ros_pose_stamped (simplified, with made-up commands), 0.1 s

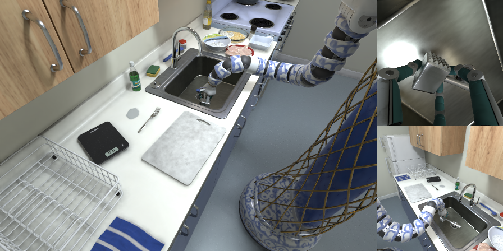R 667 -355 751, 27 -7 -96, 14 -98 12, 46, tips 0 -48 146, 19 12 146, -21 10 145. Camera 578 745 1677, 12 -67 -73, -98 -19 2
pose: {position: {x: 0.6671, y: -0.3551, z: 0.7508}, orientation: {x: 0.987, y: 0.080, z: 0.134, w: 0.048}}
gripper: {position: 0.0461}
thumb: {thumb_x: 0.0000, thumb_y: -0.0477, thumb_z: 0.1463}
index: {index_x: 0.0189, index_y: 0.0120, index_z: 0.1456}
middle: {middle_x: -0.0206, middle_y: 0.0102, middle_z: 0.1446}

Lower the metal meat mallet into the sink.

pose: {position: {x: 0.6667, y: -0.3551, z: 0.7277}, orientation: {x: 0.986, y: 0.080, z: 0.135, w: 0.049}}
gripper: {position: 0.0310}
thumb: {thumb_x: 0.0000, thumb_y: -0.0146, thumb_z: 0.1365}
index: {index_x: 0.0038, index_y: -0.0099, index_z: 0.1336}
middle: {middle_x: -0.0046, middle_y: -0.0107, middle_z: 0.1316}
